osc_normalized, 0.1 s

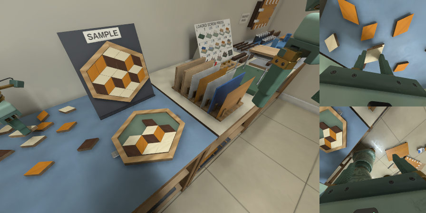R 379 -256 280, 0 0 -100, 0 -100 0, 110. L 518 461 69, -1 2 -100, -47 -88 -1, 37. Base. Camera 223 -6 419, 73 -5 -68, -7 -100 0

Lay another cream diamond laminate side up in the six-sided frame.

[0.000, 0.000, 0.000, 0.000, 0.000, 0.000, -1.00, -0.001, -0.150, 0.000, 0.000, 0.000, 0.000, 0.50, 0.000, 0.000, 0.000]
